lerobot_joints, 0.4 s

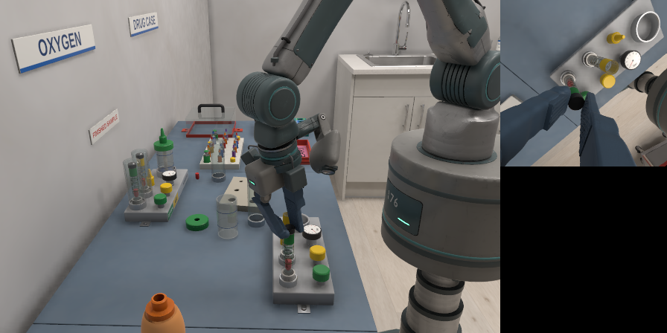R joints -19 37 103 1 52 -89, 496 159 156, -22 -7 -97, -93 -28 23, 19. Torso joints 239. Base. Camera 722 763 549, -22 -89 -40, -97 24 -2
{"j1.pos": -18.7, "j2.pos": 37.2, "j3.pos": 103.5, "j4.pos": 0.5, "j5.pos": 52.3, "j6.pos": -88.7, "grip.pos": 21, "t1.pos": 238.5, "forward.pos": 0.0, "left.pos": 0.0, "turn_left.pos": 0.0}

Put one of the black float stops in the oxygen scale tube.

{"j1.pos": -18.7, "j2.pos": 37.3, "j3.pos": 103.4, "j4.pos": 0.5, "j5.pos": 52.4, "j6.pos": -88.6, "grip.pos": 38, "t1.pos": 238.5, "forward.pos": 0.0, "left.pos": 0.1, "turn_left.pos": 0.0}
